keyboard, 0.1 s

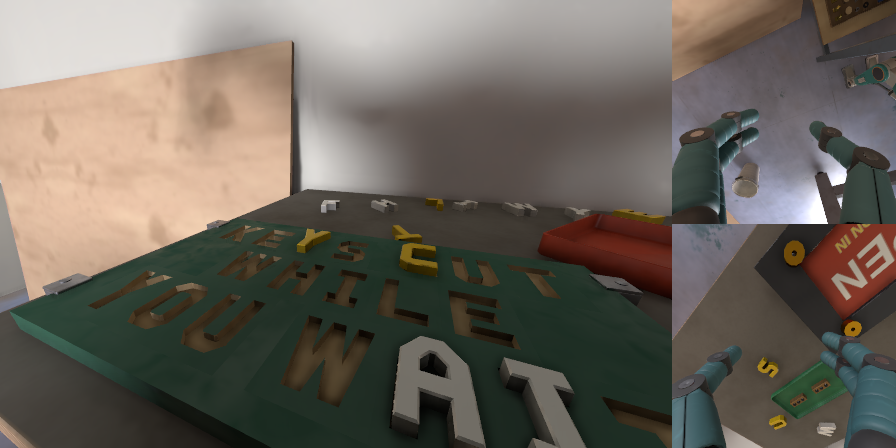R 649 1 -69, 0 100 -1, -49 1 87, 89, tips 0 -56 146, 12 49 147, -12 49 147. L -547 -20 268, 0 100 0, 70 0 -71, 56, tips 0 37 145, 12 -35 147, -12 -36 146. Base. Camera 132, 0 34 94, 100 0 0

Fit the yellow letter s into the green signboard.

R> d24 f10 w2 e9 x16 thumb 0 3 0 L> x1
